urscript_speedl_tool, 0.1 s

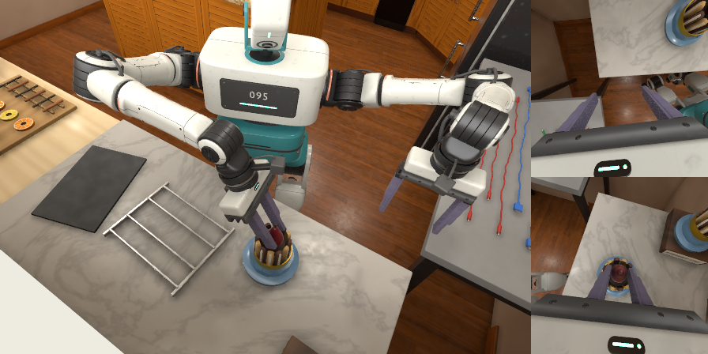R 49 610 335, 41 89 -19, -42 0 -91, 38. L 342 564 363, 0 100 0, -89 0 46, 104. Base. Camera 1618, 4 77 63, 100 -5 0

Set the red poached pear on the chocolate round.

speedl(in_tool([0.000, 0.000, 0.000, 0.00, 0.00, 0.00]), a=5) # right
rq_move(151) # right
speedl(in_tool([0.000, 0.000, 0.000, 0.00, 0.00, 0.00]), a=5) # left
rq_move(47) # left
set_base([0.000, 0.000, 0.00])
